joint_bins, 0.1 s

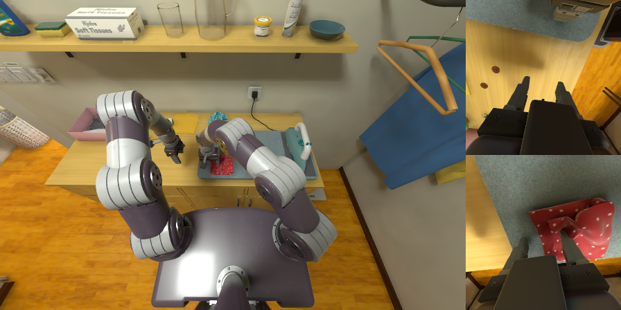R joints -40 52 23 66 0 38 38, 436 122 929, 0 0 -100, 4 -100 0, 66. L joints 14 29 30 91 0 29 -105, 445 285 986, 0 0 -100, -100 1 0, 54. Torso joints 816. Base. Head 0 57. Camera 13 2 1678, 54 0 -84, 0 -100 0

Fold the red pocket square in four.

127 129 127 127 128 129 129 180 128 128 128 128 128 128 128 147 128 128 128 128 128 128
